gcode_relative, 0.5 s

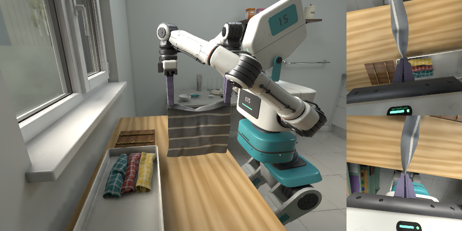R 281 79 280, 0 0 -100, 2 -100 0, 2. L 514 82 278, -2 -1 -100, -2 100 -1, 2. Base. Camera 561 803 485, -7 -94 -34, -100 8 -1

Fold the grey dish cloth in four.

T1 G91 G1 X-2.3 Y-3.0 Z-9.1 A-0.5 B0.0 C-0.4 S0.0
T2 G91 G1 X6.6 Y-3.2 Z-8.8 A-0.4 B-1.0 C0.1 S0.0
